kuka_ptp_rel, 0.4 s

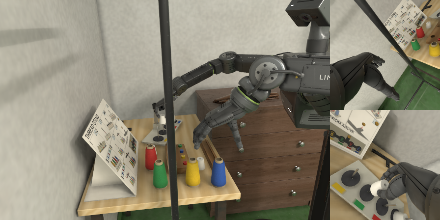R joints 92 34 -112 70 67 -44 54, 688 -213 116, 2 -1 -100, 100 -2 2, 25, tips 12 19 104, 20 56 106, 5 58 106, -8 35 50, -18 34 45. L joints 52 118 -40 126 101 -56 20, 369 422 317, 0 0 -100, -100 0 0, 81, tips 13 10 103, 18 -89 104, 3 -90 105, -11 -90 102, -24 -88 86. Torso joints 679. Base. Camera 358 949 605, 24 -90 -35, -97 -24 -6

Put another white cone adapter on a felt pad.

R: PTP_REL {A1 -5.07, A2 -1.95, A3 -0.34, A4 -3.95, A5 -3.31, A6 3.88, A7 1.95}
R: GRIP(9.6)
L: PTP_REL {A1 0.05, A2 0.06, A3 -0.04, A4 0.03, A5 0.04, A6 0.03, A7 -0.03}
